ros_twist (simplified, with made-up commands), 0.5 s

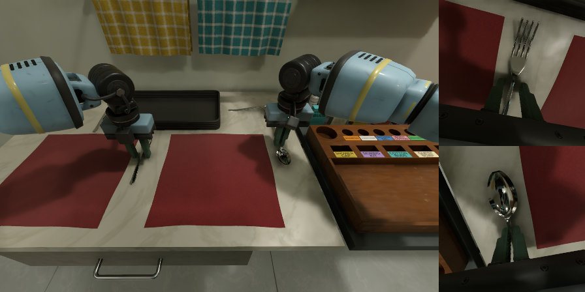R 638 -180 817, 0 0 -100, 0 100 0, 6. L 591 224 815, 0 0 -100, 1 -100 0, 28. Base. Head 0 45. Camera 227 0 1207, 71 0 -71, 0 -100 0

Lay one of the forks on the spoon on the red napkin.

right_twist: {linear: {x: -0.027, y: 0.023, z: 0.067}, angular: {x: 0.00, y: 0.01, z: 0.23}}
right_gripper: {position: 0.004}
left_twist: {linear: {x: 0.000, y: 0.000, z: 0.000}, angular: {x: 0.00, y: 0.00, z: 0.00}}
left_gripper: {position: 0.012}
cmd_vel: {linear: {x: 0.000, y: 0.000}, angular: {z: 0.000}}
head: {pan: 0.00, tilt: 0.00}
